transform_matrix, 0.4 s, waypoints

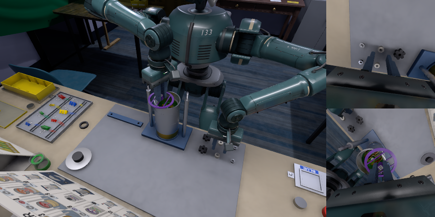R 420 -6 253, 1 0 -100, 92 -39 1, 14. L 409 233 58, 0 0 -100, 0 -100 0, 32. Base. Camera 859 208 672, -64 -30 -70, -41 91 -2
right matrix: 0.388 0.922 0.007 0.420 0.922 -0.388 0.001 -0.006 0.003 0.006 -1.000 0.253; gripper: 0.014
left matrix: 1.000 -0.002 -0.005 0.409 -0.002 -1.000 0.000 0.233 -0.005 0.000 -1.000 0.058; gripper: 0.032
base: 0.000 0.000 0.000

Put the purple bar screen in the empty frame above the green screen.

right matrix: 0.388 0.922 0.001 0.388 0.922 -0.388 0.003 0.004 0.003 0.000 -1.000 0.250; gripper: 0.000
